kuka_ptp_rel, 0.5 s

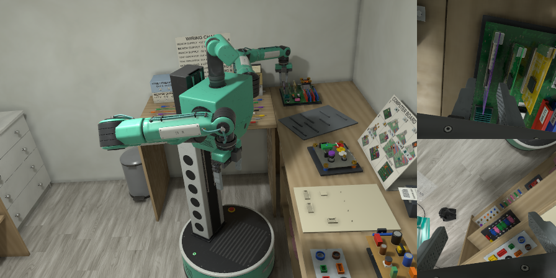R joints 14 115 5 119 121 -94 28, 382 -452 359, 0 0 -100, 0 100 0, 110. L joints 86 128 -99 61 98 -81 -127, -40 924 104, 0 0 -100, 86 50 -1, 29. Torso joints 598. Base. Camera 932 -1243 1085, -53 68 -51, 82 56 -11

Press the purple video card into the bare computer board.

R: PTP_REL {A1 -0.12, A2 0.05, A3 0.09, A4 -0.01, A5 0.03, A6 0.04, A7 0.01}
L: PTP_REL {A1 -5.56, A2 12.86, A3 7.20, A4 24.07, A5 0.32, A6 -2.36, A7 11.46}
